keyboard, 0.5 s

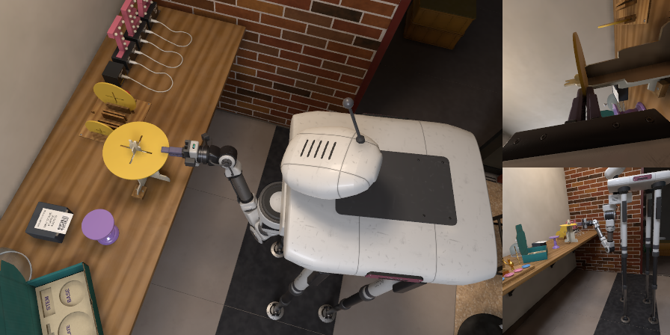R -247 1281 666, -100 -1 8, -1 100 0, 5. Base. Camera 2317, 4 90 43, 100 -5 0

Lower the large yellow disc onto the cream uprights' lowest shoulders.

> f2 s1 x5
